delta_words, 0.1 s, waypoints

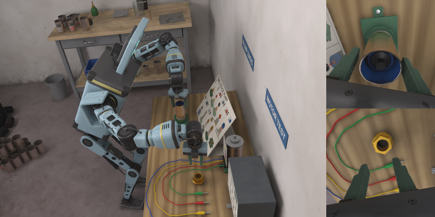R 31 1106 983, -1 100 0, 99 1 -16, 40. L -29 1133 1477, 0 100 1, -94 0 34, 70. Base. Camera 1256, -7 61 79, 99 12 0

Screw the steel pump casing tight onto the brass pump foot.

R away 1 tipaway 0 L left 1 tipaway 0 close 40 B500500500
